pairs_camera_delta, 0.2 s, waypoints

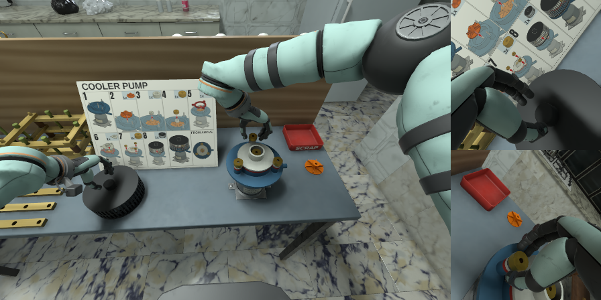R 80 -41 525, -1 65 76, 100 -2 3, 31, tips 13 17 104, 20 61 105, 6 61 106. L -347 82 518, -1 65 76, -13 75 -65, 36, tips 13 -15 104, 20 -63 105, 5 -63 105. Base. Head -2 41. Camera 551, 1 -65 -76

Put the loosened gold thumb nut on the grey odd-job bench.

R: position x=+0 y=+0 z=+0 rotation rx=-0.2 ry=+17.4 rz=+20.0 grip=+1 thumb thumb_x=+0 thumb_y=+0 thumb_z=+0 index index_x=+0 index_y=-1 index_z=+0 middle middle_x=+0 middle_y=+0 middle_z=+0 | L: position x=+0 y=+0 z=-1 rotation rx=+0.2 ry=-0.2 rz=+0.2 grip=+1 thumb thumb_x=+0 thumb_y=+0 thumb_z=+0 index index_x=+0 index_y=-1 index_z=+0 middle middle_x=-1 middle_y=+1 middle_z=+0 | base forward=+0 left=+1 turn_left=+0.0
